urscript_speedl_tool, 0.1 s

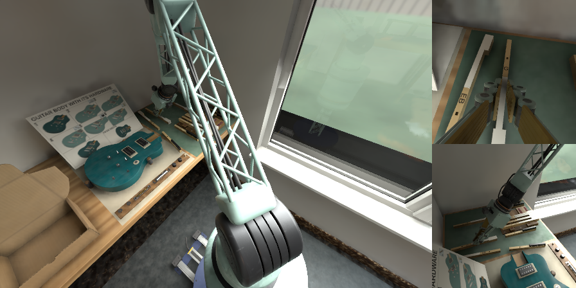R -402 685 969, -47 80 36, 61 0 79, 11. Base. Camera 1577, 0 72 70, 100 0 0

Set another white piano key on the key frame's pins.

speedl(in_tool([0.050, 0.000, -0.067, 0.00, 0.00, 0.00]), a=5)
rq_move(255)
set_base([0.000, 0.000, 0.00])
